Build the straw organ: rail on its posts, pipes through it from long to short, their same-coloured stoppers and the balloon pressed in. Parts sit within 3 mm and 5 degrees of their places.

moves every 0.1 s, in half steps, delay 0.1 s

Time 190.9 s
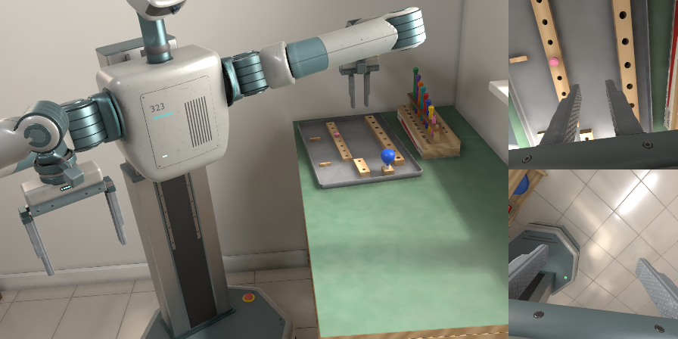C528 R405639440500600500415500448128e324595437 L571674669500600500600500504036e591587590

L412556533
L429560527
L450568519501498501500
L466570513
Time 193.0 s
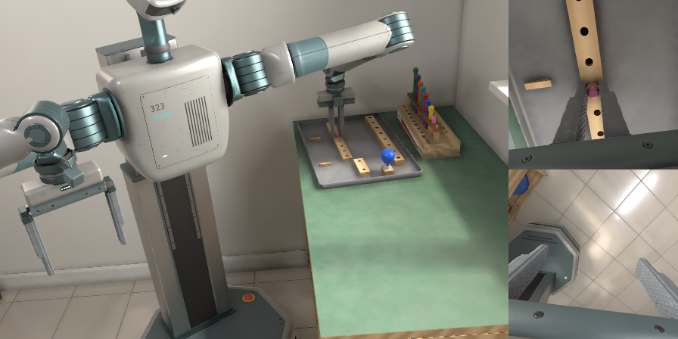C528 R405639440500600500415500448128e324595437 L556702675499600500600501506018e590594609

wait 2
L499482501
L501462499
L515436492
L536420482
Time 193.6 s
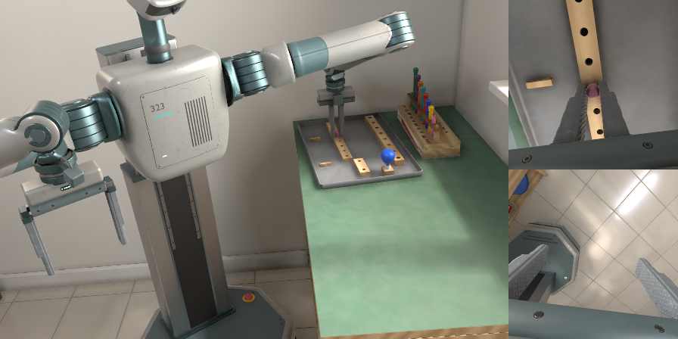C528 R405639440500600500415500448128e324595437 L557699675499600500600501506018e590593606

L561416469499502499500
L582422459499504499500
L597432451
L604440447500504500500
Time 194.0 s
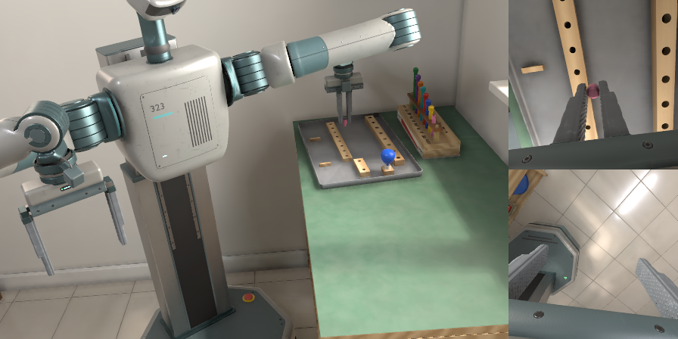C528 R405639440500600500415500448128e324595437 L567685669500600500600500504018e591588592

L608444445
L610448447500504500500
L611450445
L611452445499504499500
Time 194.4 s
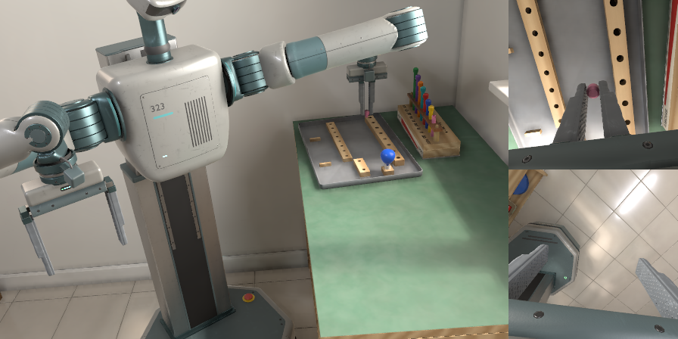C528 R405639440500600500415500448128e324595437 L586676660499600500600501502018e590585578

L611452445
L611452445500504497500
L611454445
L610456447
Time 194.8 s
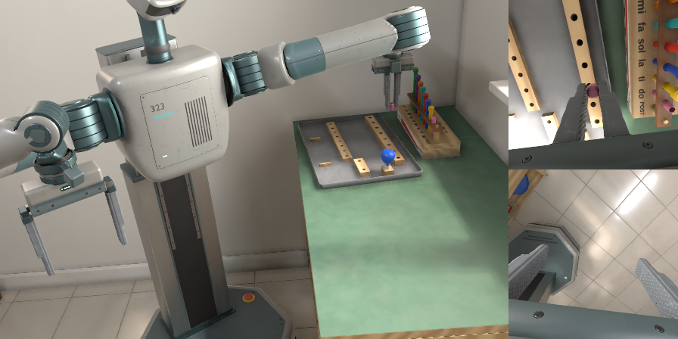C528 R405639440500600500415500448128e324595437 L606668650499600500600501500018e588583569

L601462450499502499500
L595468454499504499500
L578478460
L564488469
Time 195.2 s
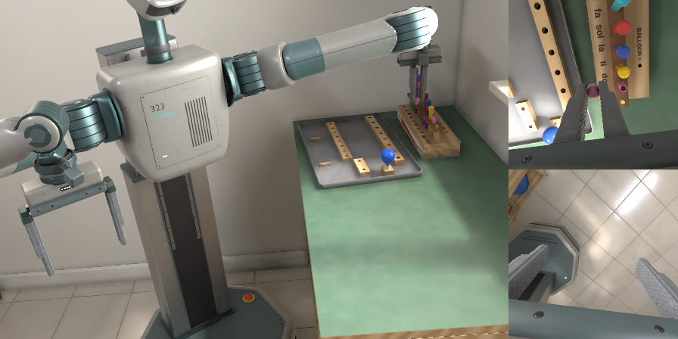C528 R405639440500600500415500448128e324595437 L623662642499600500600501499018e587583567

L546502477
L533514485
L518528492
L506534497
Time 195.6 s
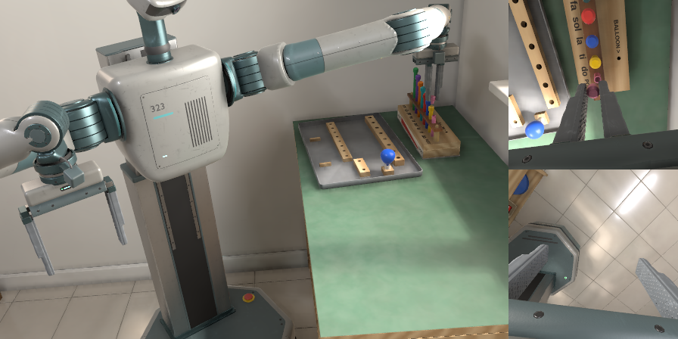C528 R405639440500600500415500448128e324595437 L632663638499600500600501498018e588585567

L500526500
hold
hold
hold
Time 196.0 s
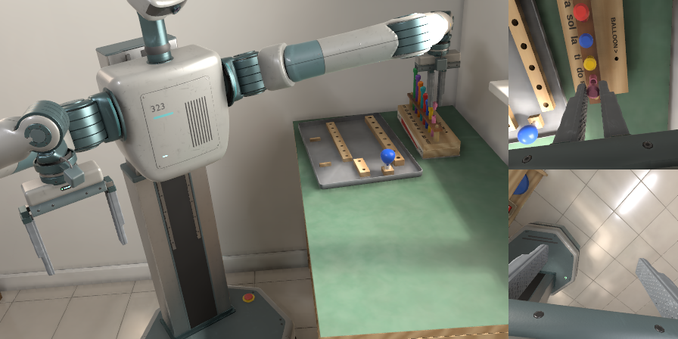C528 R405639440500600500415500448128e324595437 L632667637500600500600500498018e588586567

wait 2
L499508501
L499516501
L497522503
L499522501
